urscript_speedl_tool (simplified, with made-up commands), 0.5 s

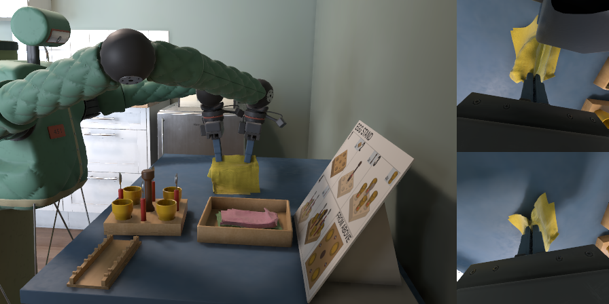R 67 320 1344, -14 99 1, -6 0 -100, 3. L -25 320 1350, 14 99 -1, -6 0 -100, 3. Base. Camera 419, 0 22 98, 100 -2 0

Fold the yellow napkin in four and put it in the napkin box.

right: speedl(in_tool([0.015, 0.023, -0.095, 0.00, 0.00, 0.00]), a=5)
right: rq_move(255)
left: speedl(in_tool([0.041, 0.022, -0.086, 0.00, 0.00, 0.00]), a=5)
left: rq_move(255)
set_base([0.000, 0.000, 0.000])
